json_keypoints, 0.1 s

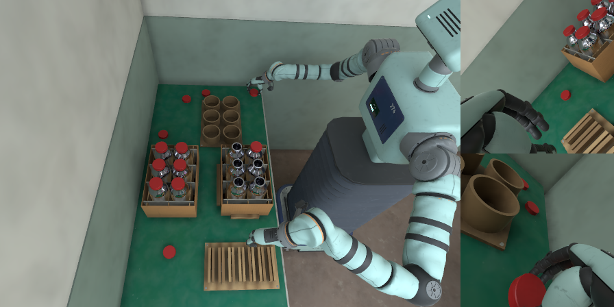R 413 -494 56, 1 -1 -100, 89 -46 1, 40, tips 13 13 105, 20 65 105, 4 66 105. L 502 375 312, 0 1 -100, -100 0 0, 16, tips 12 -26 105, 20 -54 105, 5 -54 106. Base. Camera 640 567 1086, -7 -54 -84, -100 3 6
{"right": {"points": [412.5, -493.1, 176.0, 386.7, -480.4, 55.7, 439.7, -508.2, 56.3], "thumb": [13.1, 12.6, 104.5], "index": [20.0, 64.7, 105.2], "middle": [3.9, 65.6, 104.8]}, "left": {"points": [501.4, 374.3, 431.6, 484.0, 375.1, 311.5, 519.7, 375.0, 311.7], "thumb": [12.3, -25.5, 104.9], "index": [20.1, -53.6, 105.2], "middle": [5.4, -53.9, 105.5]}, "base": [0.0, 0.0, 0.000]}

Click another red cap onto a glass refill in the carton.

{"right": {"points": [417.4, -449.9, 202.0, 396.3, -441.4, 82.0, 437.7, -458.7, 81.9], "thumb": [17.1, 55.2, 87.0], "index": [17.9, 41.9, 99.3], "middle": [4.1, 42.7, 96.9]}, "left": {"points": [501.5, 374.7, 431.5, 484.3, 375.4, 311.4, 519.5, 375.3, 311.5], "thumb": [12.5, -25.5, 104.9], "index": [20.0, -53.6, 105.2]}}
